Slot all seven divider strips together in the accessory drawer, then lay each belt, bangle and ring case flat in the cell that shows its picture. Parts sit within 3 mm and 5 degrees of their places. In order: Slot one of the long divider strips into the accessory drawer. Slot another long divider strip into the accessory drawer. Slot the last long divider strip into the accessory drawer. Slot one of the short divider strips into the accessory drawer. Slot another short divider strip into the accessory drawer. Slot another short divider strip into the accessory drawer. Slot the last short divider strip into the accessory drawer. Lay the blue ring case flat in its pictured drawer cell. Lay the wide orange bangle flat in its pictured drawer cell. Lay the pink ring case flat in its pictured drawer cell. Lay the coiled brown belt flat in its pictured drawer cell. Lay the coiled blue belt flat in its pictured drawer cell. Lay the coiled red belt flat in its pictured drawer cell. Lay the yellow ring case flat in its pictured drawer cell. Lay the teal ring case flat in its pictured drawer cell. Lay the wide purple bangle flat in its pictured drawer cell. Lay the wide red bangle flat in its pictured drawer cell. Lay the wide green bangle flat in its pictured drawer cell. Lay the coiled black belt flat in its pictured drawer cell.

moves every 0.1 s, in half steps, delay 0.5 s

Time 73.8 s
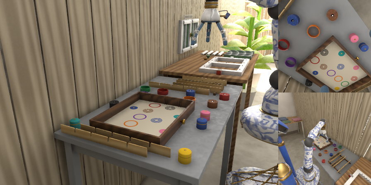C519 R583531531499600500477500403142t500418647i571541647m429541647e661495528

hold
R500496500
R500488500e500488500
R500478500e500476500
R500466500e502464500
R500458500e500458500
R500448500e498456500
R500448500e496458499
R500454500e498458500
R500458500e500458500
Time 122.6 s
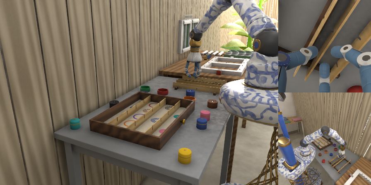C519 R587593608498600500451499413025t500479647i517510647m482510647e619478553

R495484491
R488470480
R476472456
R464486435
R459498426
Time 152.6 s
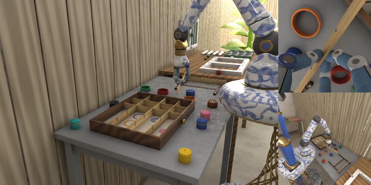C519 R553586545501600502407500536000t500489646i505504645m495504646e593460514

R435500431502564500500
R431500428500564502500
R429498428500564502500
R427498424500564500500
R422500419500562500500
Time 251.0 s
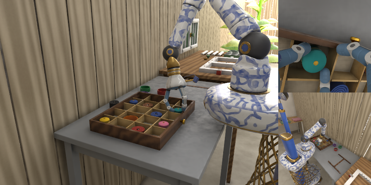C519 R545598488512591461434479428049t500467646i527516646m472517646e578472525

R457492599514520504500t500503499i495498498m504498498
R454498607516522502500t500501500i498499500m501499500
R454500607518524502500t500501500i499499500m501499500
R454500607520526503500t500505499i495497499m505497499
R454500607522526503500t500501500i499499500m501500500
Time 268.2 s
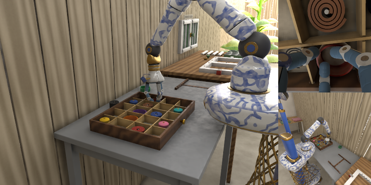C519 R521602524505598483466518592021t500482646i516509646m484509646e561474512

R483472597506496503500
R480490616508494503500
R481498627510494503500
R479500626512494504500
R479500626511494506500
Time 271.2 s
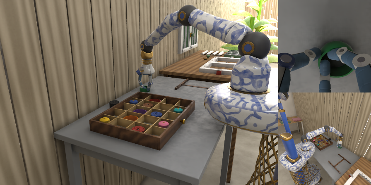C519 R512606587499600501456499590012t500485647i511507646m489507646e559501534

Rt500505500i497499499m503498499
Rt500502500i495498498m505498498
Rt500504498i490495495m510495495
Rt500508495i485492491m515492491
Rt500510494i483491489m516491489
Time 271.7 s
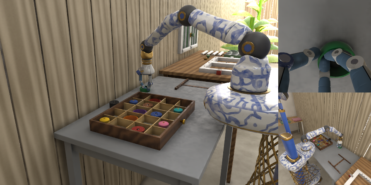C519 R512606587499600501456499590005t500484647i507503648m493504648e559502534

Rt500510495m517491489
hold
hold
R500480500
R500456498
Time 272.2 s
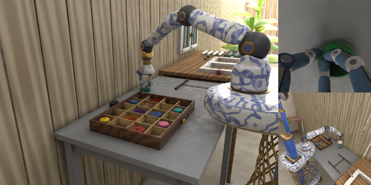C519 R512606587499600501456499590002t500486646i506502647m494502647e559502534

R500432498
R499420490498498500500
R492426455498488498500
R483448415496480497500
R478472392496474497500e502444454
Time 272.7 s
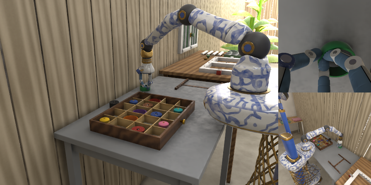C519 R512603588498600501456499590000t500486646i506502647m495502647e559500534

R477492386496470497500e500456458
R477498384495468495500
R475498382495466495500
R475500382497464496500
R477500384497462496500
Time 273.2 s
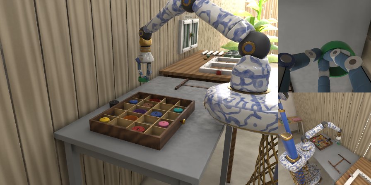C519 R509586575499600499446500584000t500486646i506502647m495502647e562486527

R477500382495460495500
R477500382495460495500
R475500382497460494500
R475500386497462494500
R475500384497462494500
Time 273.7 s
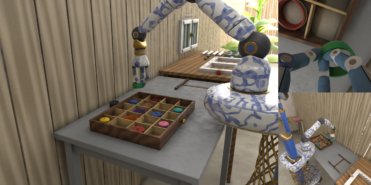C519 R503586543503600497422504563000t500486646i506502647m495502647e560476514

R477500384499462496500
R477500384499464496500
R477500382499466496500
R475500384499468496500
R477500386499470496500
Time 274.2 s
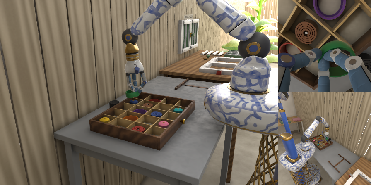C519 R496586507510599497404511526000t500486646i506502647m495502647e554474499

R479504396499474496500
R481508413500480498500
R486514438500486500500
R491518459500490500500
R496512481
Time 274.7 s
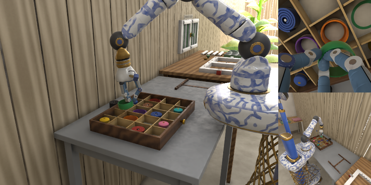C519 R490586478514599500401514497000t500486646i506502647m495502647e548476488

hold
hold
hold
R500514500e493510507
R500530498
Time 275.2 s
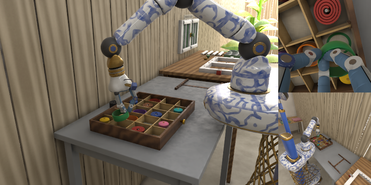C519 R487589460516599503403517482000t500486646i506502647m495502647e543482477

R500540500498500500500
R500544498
R500538500
R500530500
R500522500
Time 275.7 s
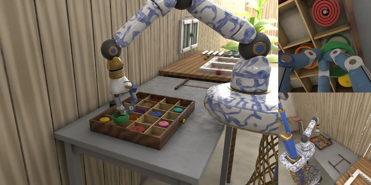C519 R487592460516599503403516483000t500486646i506502647m495502647e541485478

R500516500
R500510500
R500506500t500508497i487494493m512494493
R500504500t500503499i496498498m504498498
Rt500500499i501500500m500501500
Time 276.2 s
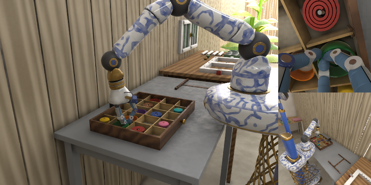C519 R487601460517599502403517482000t500486646i506502647m495502647e538489478

Rt500499500i501501500m499501500
Rt500499499i502501499m498501499
Rt500498499i502501499m498501499
Rt500495499i506503499m494503499
Rt500492500i509506500m491506500
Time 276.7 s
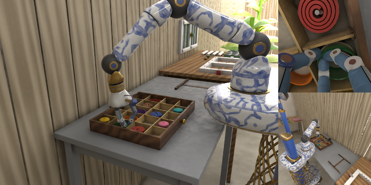C519 R487604459516599502403516482002t500485647i506502648m494502647e537491478

Rt500494500
Rt500496501i505504500m495504500
Rt500496501
R502498500t500496502i501501500
R500496500
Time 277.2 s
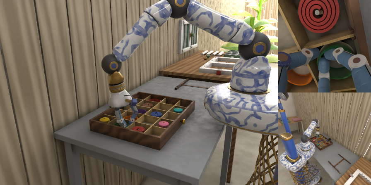C519 R487604459516599502403516482011t500481646i510504647m491504646e537491478

R500494498t500496502
R498494498t500496501
R498494498
R498494500t500497501
hold
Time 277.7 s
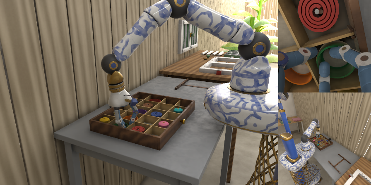C519 R486603460516599502403516482023t500478646i516509646m484509646e537491478

hold
Rt500499500
hold
R500496500
R500478500t500500501
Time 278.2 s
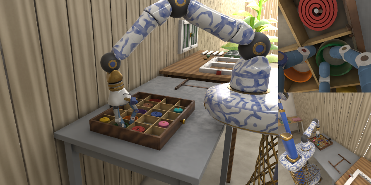C519 R486602459516599502403516482025t500475647i516509646m484509646e537491478

R499456504500502500500t500494500i505503500m495503500
R492444529496514503500t500489500i510506500m490506500
R482448558491530507500t500485499i514509500m486508500
R474466591489546511500t500483499i516510500m484509500
R470486607488556515500t500484499i516510500m484509500
R469496611487562519500t500490500m488507500
R470498607489564521500t500497500
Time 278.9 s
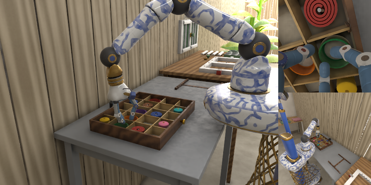C519 R486596460516599501403516484030t500472647i518510646m483510646e539488478

R470500601493564523500t500502500
R470502601497564524500t500504500
R470500603499562524500i501500500
R470500603501560522500
R471506597503554521500
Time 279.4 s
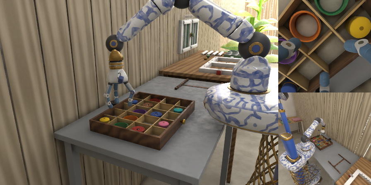C519 R477589486500599486405504531075t500451646i538522647m462522646e545482493

R472514587504546519500
R479522564504532513500
R487526537503520506500
R494518515503510504500
hold
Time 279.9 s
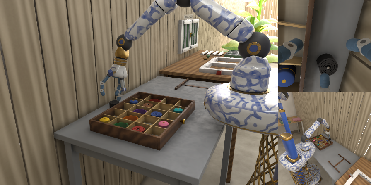C519 R468590514472596492439489578076t500454647i539523646m460523646e549481503

R500500498
hold
hold
hold
R500516500t500502500i497498500m503498500
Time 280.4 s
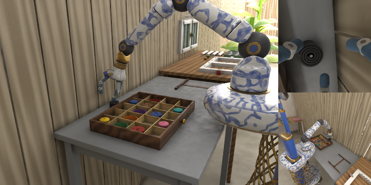C519 R464595527464593502459483590076t500454647i540523646m460523646e547485505

R500532500500500502500t500506499i493496499m507496499
R500536500t500502500i498499500m502499500
R500530500t500499500i501501500m499501500
R500516500
hold
hold
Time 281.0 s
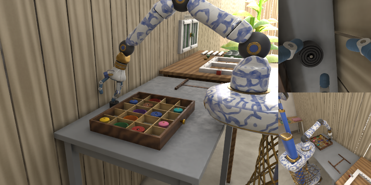C519 R464597527463593502459482589074t500455647i539522646m461522646e546487506

R500500498t500503500i498499500m502498500
Rt500505500i496497500m504497500
hold
Rt500505500i496497500m504498500
Rt500505500i496498500m504498500
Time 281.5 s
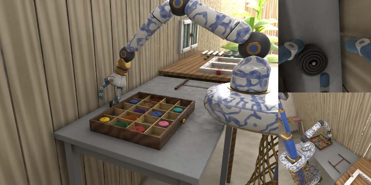C519 R464602527463593502459482590073t500456646i538522646m462522646e545489507

Rt500505500i496498500m504498500
Rt500501500i498499500m502499500
Rt500504499i495497499m506496499
Rt500506498i493496498m508494498
hold
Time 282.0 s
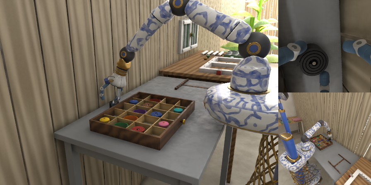C519 R464602527463593502459482590061t500462647i533519646m466520646e545489507

Rt500508498i494497498m509492497
hold
Ri498499500m507491498
R500494500
R500476500
R502454500
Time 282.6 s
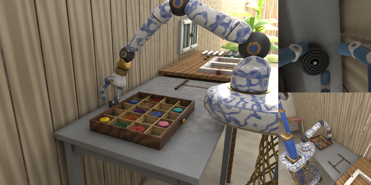C519 R464602527463593502459482590053t500464646i526515645m469521646e545489507

R510430499500504500500
R527420497500512500500t500506499i501500500m505491498
R567440495500526500500
R606470492498542498500i501501500m504491498
R624488490498556498500
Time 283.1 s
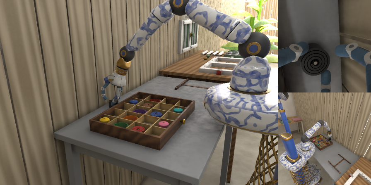C519 R464600527463593502459482590051t500464646i523514644m469520646e546488506

R627496489500562498500
R629500489500566498500m506492498
R626500491498568498500i500499500
R626500491498566498500t500507499i499499500m507491498
R624500490500562498500
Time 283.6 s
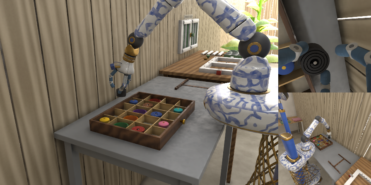C519 R478585526463593508477482596052t500463646i524514645m469520646e556471498

R614504491500554498500
R600508493501544496500
R573516496501530496500t500506499i502501501m505493499
R545522496500520498500t500505499i503502501m504494499
R522516499500510498500t500504499i504502501m503495499
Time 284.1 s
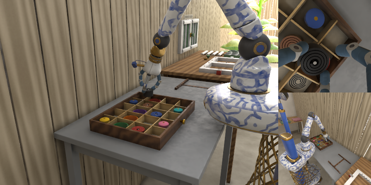C519 R516585523476593527539484591052t500463647i524514644m468519646e567458474

Ri504502501m503495499
Rt500503499m503496499
Rt500504499i501501500m504495499
R500502502t500506498i498499499m506493498
R499516504500498498500t500507498i496498498m508492497
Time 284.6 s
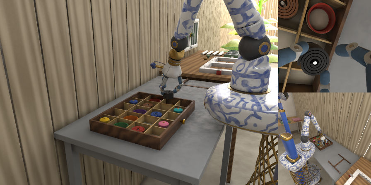C519 R536588521485593533564484575053t500463647i524514645m467519647e569458469

R499530504500496498500t500508498i495497499m509492497
R499538504
R502538500m508491498
R502532500i499500500m507491498
R500522500t500505499i501501500m505494499
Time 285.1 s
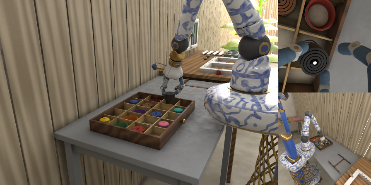C519 R537589522486593533565483574055t500463647i527516646m467519647e568458469

R500510500t500502500i501500500m501498500
Rt500499500i501500500m499500500
Rt500499500i501500500m499501500
R500500500t500498499i502501500m498501499
Rt500498499i503502500
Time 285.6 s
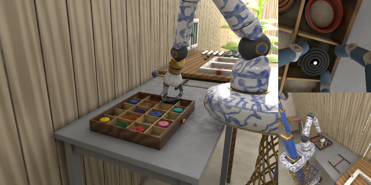C519 R537598522487593533564482575051t500464646i523513645m469520647e560463475

Rt500497500i503502500m497502500
Rt500499500m497502500
Rm497502500
Rm497502500
Rm496502500
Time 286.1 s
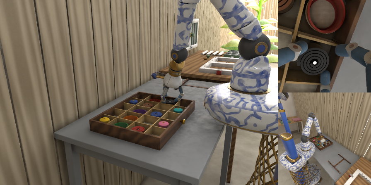C519 R537599522487594533564483575054t500462647i524514645m467521647e559464477

Rm496503500
hold
R502496500m496503501
R502482500
R501466496498500500500t500498500i504502500m494504501
R504460486483504494500t500492500i513507501m490506500
R509466475464508485500t500487501i518510502m487506500
R510482469452510482500t500483500i520512501m487506499e533482559
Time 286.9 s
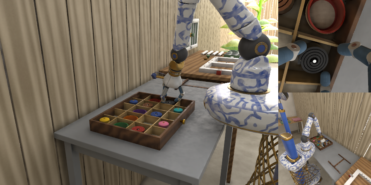C519 R537599522487594533564483575059t500460646i527515645m466521646e559464477

R511496465448510483500t500482500i519512501m487506500e513498570
R510510471453508486500t500484500i516510500m489506500e491514565
R505520478463506491500m493504500
R502516488478504495500t500495500
hold
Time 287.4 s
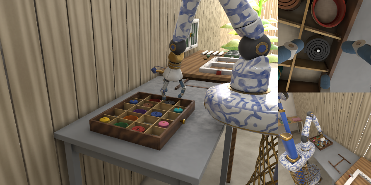C519 R538592519492598521565489575078t500453646i536521646m455527647e567459477

hold
hold
R500510502
R500518502
R500518502
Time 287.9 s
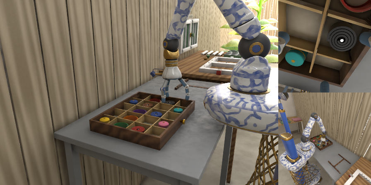C519 R540594511504599486570508571119t500432647i558534647m441534647e566461491

R500512502
R500508500
R500504500i501500500
R500502498
R501502496
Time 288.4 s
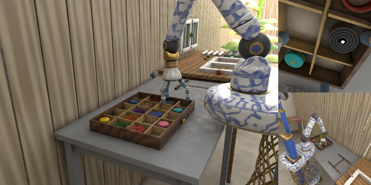C519 R540597511504599485570508571120t500432647i558534647m441534647e564463492

R501500496
R501500496
hold
R500500498
hold
